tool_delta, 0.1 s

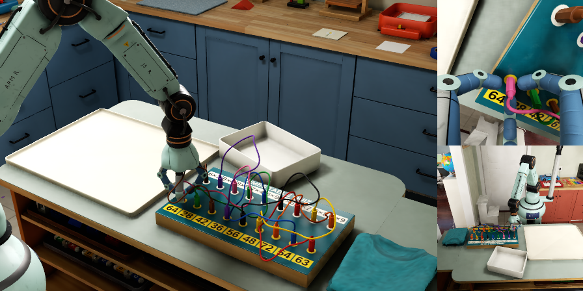R -106 814 1200, 0 100 0, 85 0 -52, 24, tips 0 -21 133, 17 10 132, -17 10 132. Base. Camera 1669, -1 49 87, 100 2 0

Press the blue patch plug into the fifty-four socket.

R500500500500500500505t500499500i502502500m497502500 B500500500
